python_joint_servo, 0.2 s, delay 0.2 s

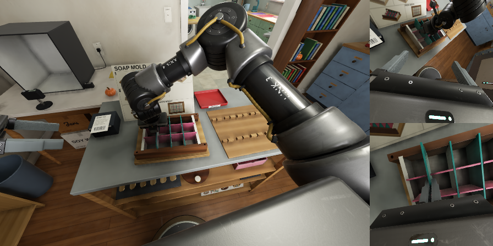R joints 111 -6 -118 98 -66 -4 21, 541 -6 92, 36 -6 -93, -15 -99 0, 3. L joints 81 70 -40 138 -65 27 -54, 397 227 311, 23 -75 -63, -82 -50 29, 110. Torso joints 726. Base. Camera 126 -22 561, 65 -19 -74, -28 -96 0
right.servo_j([1.931, -0.100, -2.056, 1.712, -1.147, -0.063, 0.373])
right.gripper.move(0.003)
left.servo_j([1.408, 1.220, -0.694, 2.402, -1.133, 0.475, -0.947])
left.gripper.move(0.110)
torso.move(0.726)
base.move(0.000, 0.000, 0.000)

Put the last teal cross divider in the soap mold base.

right.servo_j([1.909, -0.105, -2.068, 1.702, -1.140, -0.084, 0.373])
right.gripper.move(0.000)
left.servo_j([1.407, 1.220, -0.694, 2.401, -1.133, 0.475, -0.949])
